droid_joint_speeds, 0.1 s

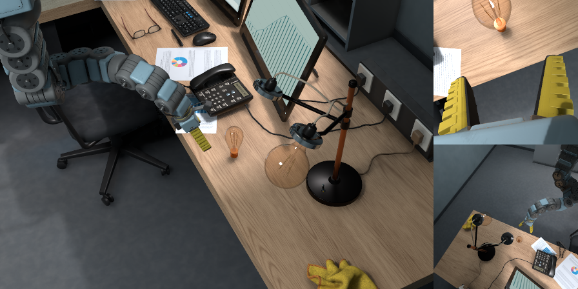R joints 17 1 -37 34 -60 -30 -52, 562 -90 142, 41 -5 -91, -12 -99 0, 92. Torso joints 341. Base. Camera 84 -1334 1541, 27 62 -73, 91 -42 -3

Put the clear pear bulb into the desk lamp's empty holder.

[-0.02, 0.00, 0.00, 0.00, 0.00, 0.00, 0.00, 0.00, 0.000, 0.093, -0.002, 0.00]
